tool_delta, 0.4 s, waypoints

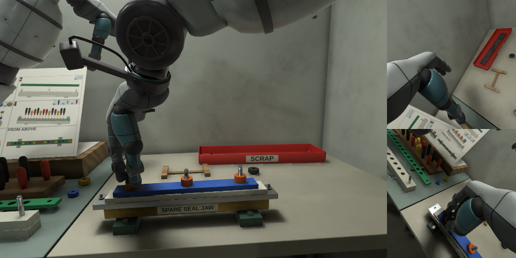R -119 145 393, 1 100 -1, -49 1 87, 18, tips 19 36 153, 35 73 155, 8 75 154. L -217 -70 660, 0 100 0, -53 0 -85, 119, tips 21 14 152, 30 -130 154, 6 -130 154. Base. Camera 242, -1 17 98, 100 3 0

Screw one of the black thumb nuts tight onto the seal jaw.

R500499499499500576485t508541483i495478491m499480490 L500500500 B500500500
